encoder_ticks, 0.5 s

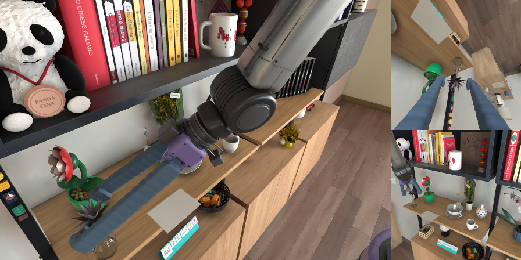R joints -28 16 137 -39 -24 23, 612 434 142, 49 56 -67, -75 66 1, 95. Torso joints 383. Camera 223 504 586, 59 -59 -55, -71 -71 0
1725,2231,3611,1606,1772,2308,95,383

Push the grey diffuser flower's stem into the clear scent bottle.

1728,2276,3628,1673,1721,2232,94,383
